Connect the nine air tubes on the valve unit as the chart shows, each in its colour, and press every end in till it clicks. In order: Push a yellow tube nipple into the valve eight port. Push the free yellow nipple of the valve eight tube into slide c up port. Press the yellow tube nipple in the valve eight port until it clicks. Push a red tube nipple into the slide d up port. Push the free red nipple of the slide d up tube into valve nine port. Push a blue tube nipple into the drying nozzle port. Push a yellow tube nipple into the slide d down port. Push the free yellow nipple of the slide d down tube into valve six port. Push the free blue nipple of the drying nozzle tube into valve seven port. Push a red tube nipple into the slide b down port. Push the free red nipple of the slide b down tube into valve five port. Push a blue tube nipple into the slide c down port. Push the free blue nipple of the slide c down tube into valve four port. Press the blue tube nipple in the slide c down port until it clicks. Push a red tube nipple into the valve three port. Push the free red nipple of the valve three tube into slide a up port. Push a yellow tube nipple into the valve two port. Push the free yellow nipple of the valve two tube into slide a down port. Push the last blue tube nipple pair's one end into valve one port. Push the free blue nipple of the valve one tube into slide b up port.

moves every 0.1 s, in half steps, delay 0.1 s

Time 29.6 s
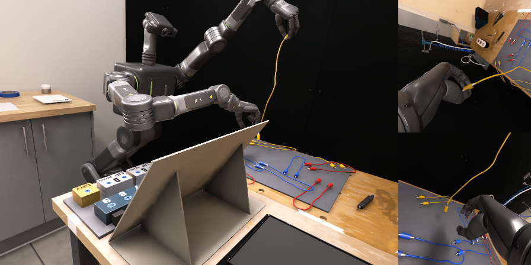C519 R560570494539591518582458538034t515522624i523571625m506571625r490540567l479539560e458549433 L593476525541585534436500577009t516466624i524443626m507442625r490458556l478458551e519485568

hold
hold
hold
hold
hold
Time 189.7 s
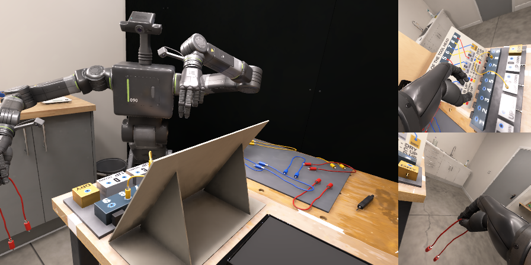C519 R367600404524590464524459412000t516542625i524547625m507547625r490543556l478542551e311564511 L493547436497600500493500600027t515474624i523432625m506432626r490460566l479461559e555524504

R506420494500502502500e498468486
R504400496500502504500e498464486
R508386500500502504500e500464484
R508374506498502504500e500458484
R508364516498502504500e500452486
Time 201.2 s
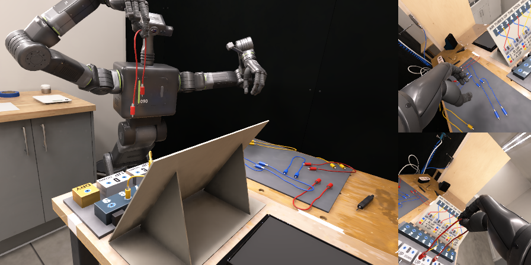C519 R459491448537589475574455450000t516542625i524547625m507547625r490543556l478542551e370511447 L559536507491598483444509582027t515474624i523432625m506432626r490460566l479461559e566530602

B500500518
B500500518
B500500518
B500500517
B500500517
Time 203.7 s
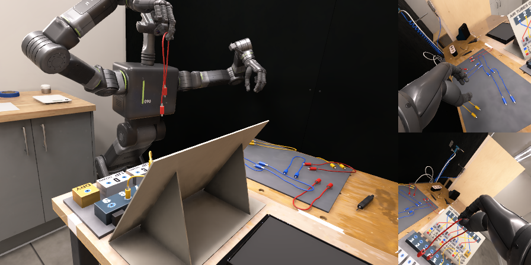C519 R477491453541589481582455464000t516542625i524547625m507547625r490543556l478542551e389511437 L565536528494598482431509572027t515474624i523432625m506432626r490460566l479461559e556530623

B500500506
B500500506
B500500507
B500500507
B500500508
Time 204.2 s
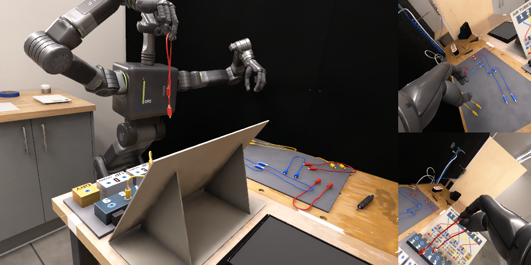C519 R479491454541589482582455465000t516542625i524547625m507547625r490543556l478542551e392511436 L566536531494598481429509570027t515474624i523432625m506432626r490460566l479461559e555530626

B500500508
B500500509
B500500509
B500500509
B500500509
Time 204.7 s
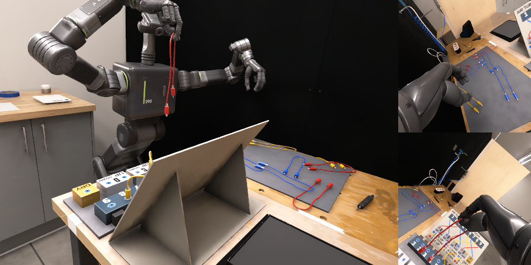C519 R482491456542589483583455468000t516542625i524547625m507547625r490543556l478542551e395511435 L567536535495598481427509568027t515474624i523432625m506432626r490460566l479461559e553530629

B500500509
B500500509
B500500509
B500500510
B500500510
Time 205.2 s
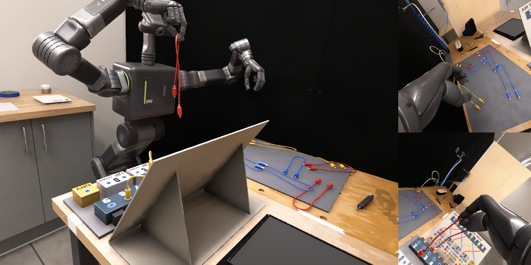C519 R485491457542589485584455471000t516542625i524547625m507547625r490543556l478542551e399511434 L567536539495598481425509565027t515474624i523432625m506432626r490460566l479461559e550530633

B500500509
B500500509
B500499509
B500499509
B500500508
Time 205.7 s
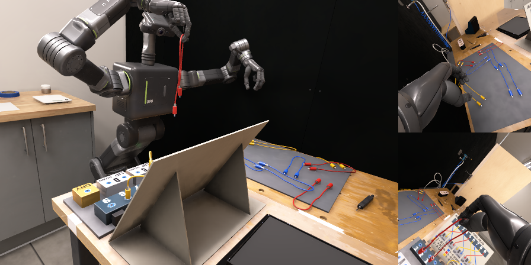C519 R489491459543589486585455473000t516542625i524547625m507547625r490543556l478542551e403511432 L568536544496598481423509563027t515474624i523432625m506432626r490460566l479461559e548530637

B500500508
B500500508
B500500508
B500500507
B500500507
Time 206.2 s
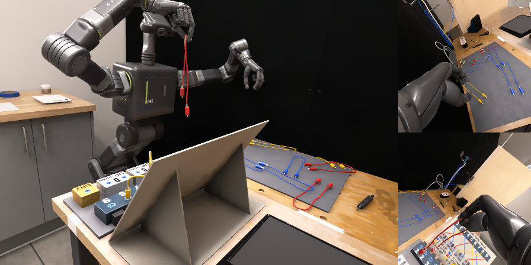C519 R492491460543589487586455476000t516542625i524547625m507547625r490543556l478542551e407511431 L568536548497598481421509561027t515474624i523432625m506432626r490460566l479461559e545530640

B500500507
B500500506
B500500505
B501500505
B501500504
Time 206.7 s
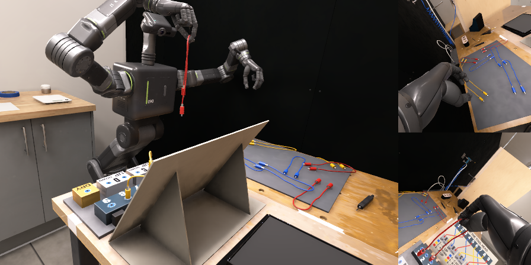C519 R494491462543589488587455478000t516542625i524547625m507547625r490543556l478542551e410511431 L568536550497598481420509559027t515474624i523432625m506432626r490460566l479461559e543530642

B500500504
B500500503
B500500503
hold
hold
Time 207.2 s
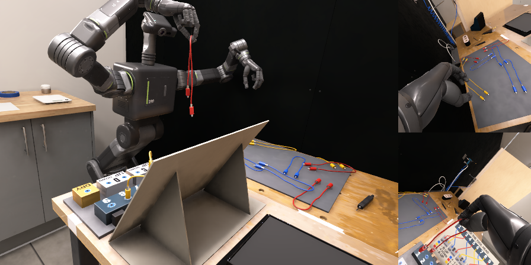C519 R495491462543589489587455479000t516542625i524547625m507547625r490543556l478542551e412511430 L568536552497598481419509558027t515474624i523432625m506432626r490460566l479461559e542530644

B500500501
B500500508
B500500523
B500500538
B500500545
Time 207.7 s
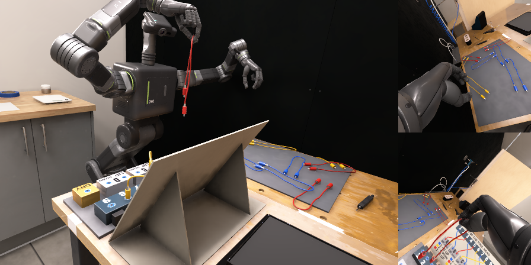C519 R498491464544589490587455481000t516542625i524547625m507547625r490543556l478542551e415511430 L568536556498598481417509555027t515474624i523432625m506432626r490460566l479461559e540530646

B500500537
B500500520
hold
hold
hold
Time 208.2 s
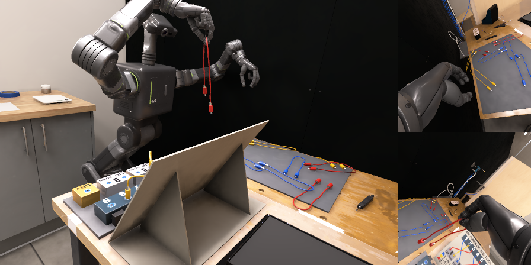C519 R507491471544589495589455491000t516542625i524547625m507547625r490543556l478542551e428511428 L568536569500598480412509547027t515474624i523432625m506432626r490460566l479461559e530530657

hold
hold
hold
hold
hold
